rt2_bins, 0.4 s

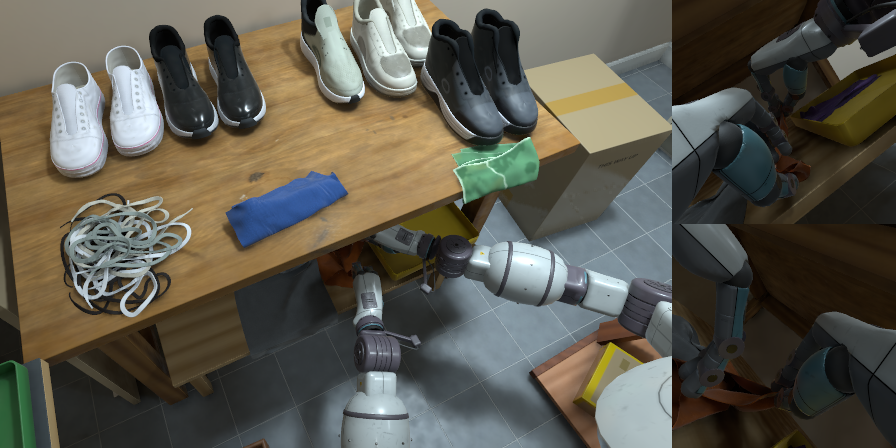R 906 -20 456, 69 33 -64, 42 54 73, 0, tips 18 45 154, 31 59 154, 5 62 154. L 794 29 399, 56 -17 -81, -78 23 -59, 26, tips 21 -35 153, 30 -81 154, 6 -81 155. Base. Camera 342 345 1495, 50 -25 -83, -43 -90 1

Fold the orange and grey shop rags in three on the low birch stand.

0 128 128 128 128 128 128 254 128 128 128 128 128 128 128 128 128 125 130 127 130 136 135 172 128 134 128 128 122 128 128 122 127 128 128 128
